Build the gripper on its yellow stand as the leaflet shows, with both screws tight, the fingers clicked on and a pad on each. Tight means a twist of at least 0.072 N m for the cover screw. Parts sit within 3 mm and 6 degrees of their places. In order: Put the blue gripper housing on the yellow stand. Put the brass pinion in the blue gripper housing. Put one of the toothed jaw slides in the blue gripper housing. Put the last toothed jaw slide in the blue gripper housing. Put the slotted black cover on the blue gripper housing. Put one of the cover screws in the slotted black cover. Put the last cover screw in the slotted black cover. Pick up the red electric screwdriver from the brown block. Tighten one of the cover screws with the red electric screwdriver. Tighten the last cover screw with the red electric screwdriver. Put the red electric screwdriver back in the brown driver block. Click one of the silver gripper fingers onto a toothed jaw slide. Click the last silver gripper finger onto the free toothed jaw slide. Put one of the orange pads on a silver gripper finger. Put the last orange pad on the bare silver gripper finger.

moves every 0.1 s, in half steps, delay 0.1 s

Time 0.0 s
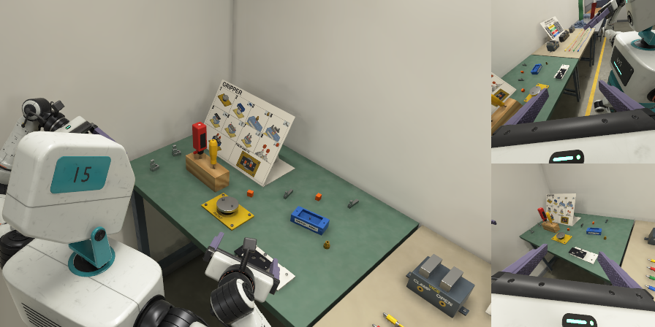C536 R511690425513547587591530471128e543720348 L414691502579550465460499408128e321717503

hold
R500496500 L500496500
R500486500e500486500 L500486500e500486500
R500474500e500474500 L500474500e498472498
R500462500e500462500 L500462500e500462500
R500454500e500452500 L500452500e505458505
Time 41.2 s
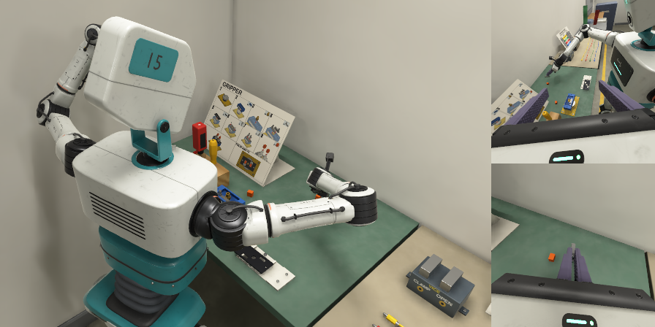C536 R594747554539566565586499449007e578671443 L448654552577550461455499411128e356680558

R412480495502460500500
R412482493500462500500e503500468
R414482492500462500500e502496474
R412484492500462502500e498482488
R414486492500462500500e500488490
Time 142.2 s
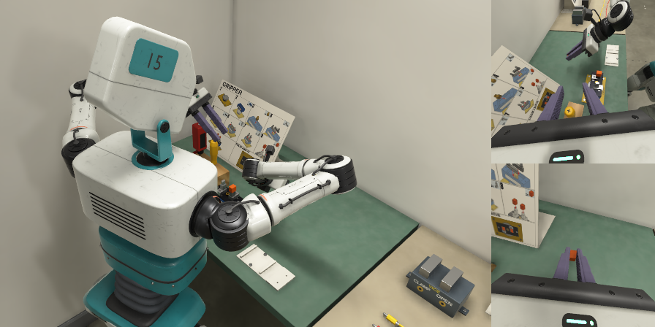C536 R547741550548567557577500436016e569666468 L492707575563571468455500411048e380668568

R407460464500504500500e461480550
R411462465498504502500e457484552
R418466468498504500500e455484551
R429470474500504500500e454486547
R447478479
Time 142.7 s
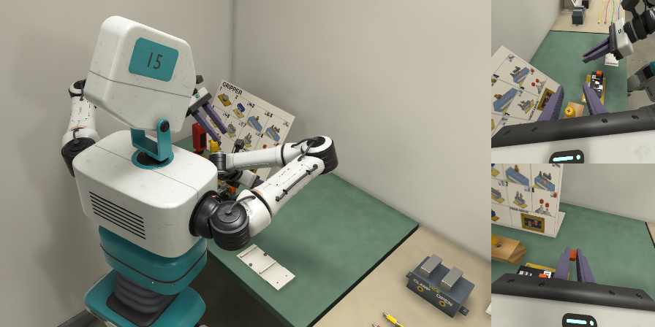C536 R523731541550567555574499433016e558660481 L492707575563571468455500411048e380667568

R464486486500502500500
R481494493
hold
hold
hold
hold
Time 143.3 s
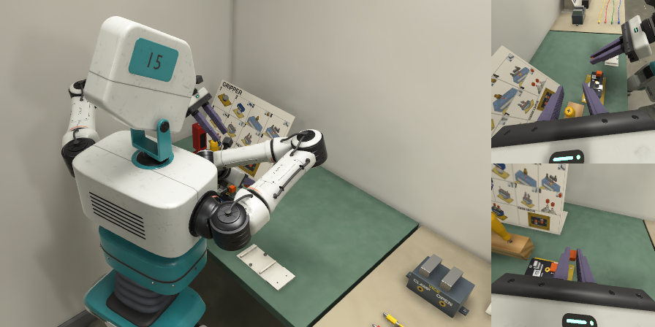C536 R516728538550567554573500432016e552659487 L492707575563571468455500411048e380667568

R489500506
R475500514500502500500e470486521
R460502522e450476532
R451502526500504500500e443486537
R444502529e437492538
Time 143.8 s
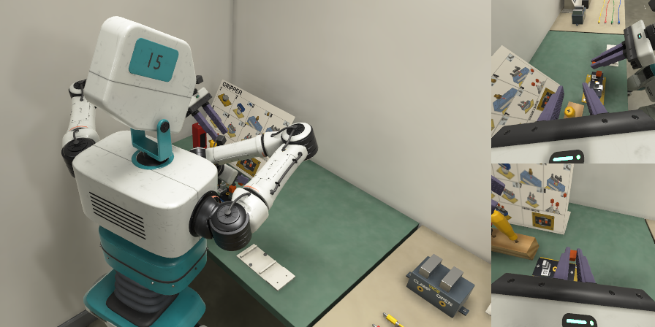C536 R510728542552567554572499431016e546656491 L492707575563571468455500411048e380667568

R442502529500502500500e432484533
R447502528500502500500e437488528
R456504523500502500500
R473510514
R489514506
